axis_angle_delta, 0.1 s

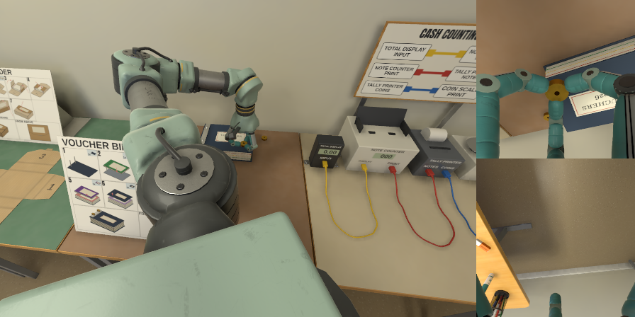R 245 -707 199, 0 0 -100, 90 44 0, 142, tips 0 -101 134, 88 51 134, -88 50 134. L 246 602 103, 0 0 -100, -97 26 0, 20, tips 0 20 132, 15 -8 132, -15 -8 131. Base. Head 72 47. Camera 47 75 643, 21 64 -74, 95 -32 0

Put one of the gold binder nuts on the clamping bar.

right position: 0.0 0.0 0.0; index: -0.1 -0.1 0.0; middle: 0.0 0.0 0.0
left position: -5.4 6.4 0.2; rotation: 0.02 0.00 1.00 22.0; gripper: 0.5; thumb: 0.0 -0.3 -0.2; index: -0.4 0.2 -0.2; middle: 0.5 0.2 -0.3
base: 0.0 0.0 0.0
head: -0.2 0.0
